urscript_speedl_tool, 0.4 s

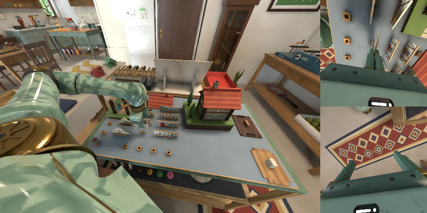R 478 298 -273, 1 100 0, 35 0 94, 110. L -100 450 355, 1 100 1, 15 -1 99, 3. Base. Head 39 42. Camera 542, 0 67 74, 100 0 0

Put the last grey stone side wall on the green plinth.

speedl(in_tool([0.000, 0.000, 0.000, 0.00, 0.00, 0.00]), a=5) # right
rq_move(0) # right
speedl(in_tool([0.002, 0.000, -0.013, 0.00, 0.00, 0.00]), a=5) # left
rq_move(255) # left
set_base([0.000, 0.000, 0.000])
set_head([0.00, 0.00])
